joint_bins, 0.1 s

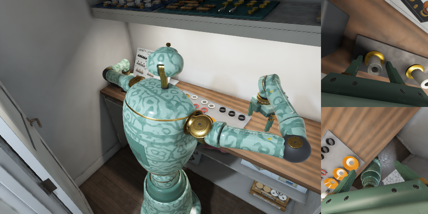R joints 127 74 -98 124 -118 129 -152, 370 -335 1087, -2 0 -100, -39 -92 1, 110. L joints 107 102 -113 67 122 -90 20, 251 735 883, 1 -2 -100, 48 -88 2, 67. Torso joints 299. Base. Camera -375 -602 1772, 44 64 -63, 77 -63 -10

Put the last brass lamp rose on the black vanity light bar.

128 128 128 128 128 128 128 255 136 131 135 131 127 112 136 156 128 128 128 128
